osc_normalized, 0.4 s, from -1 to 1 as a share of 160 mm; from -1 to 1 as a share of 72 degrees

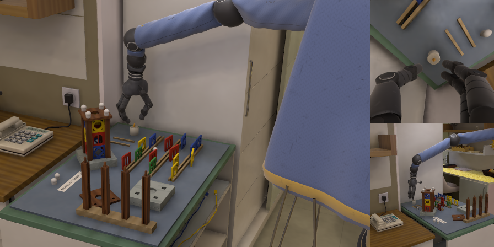R 1045 -403 87, 8 -4 -100, 49 87 1, 45, tips 0 -35 177, 15 33 178, -15 33 178. Base. Camera -287 1128 930, 53 -75 -39, -81 -58 4

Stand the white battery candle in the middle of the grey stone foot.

[-0.002, 0.000, 0.000, 0.000, 0.000, 0.000, 0.40, 0.000, 0.000, 0.000, 0.000, 0.000, 0.000, 0.000, 0.000, 0.000, 0.000, 0.000, 0.000]
